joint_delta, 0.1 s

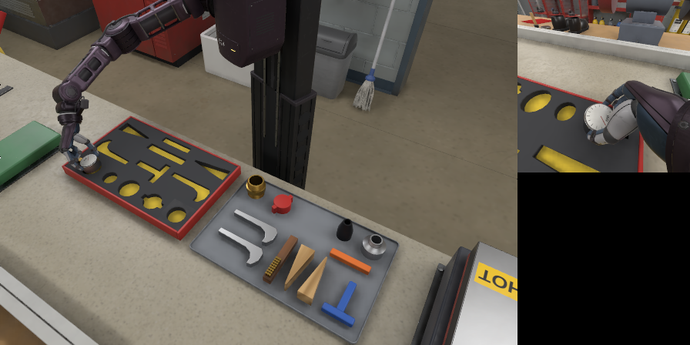R joints 69 23 -82 52 108 -43 6, 622 -29 60, -28 51 -81, 94 34 -11, 33, tips 13 7 104, 12 68 105, 5 38 53, -8 36 47, -18 35 43. Torso joints 741. Base. Camera 710 906 849, -42 -54 -73, -79 62 0

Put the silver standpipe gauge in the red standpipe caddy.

R497492508478507492480485t501510499i501490499m500500500r500499501l500500500 B500500500
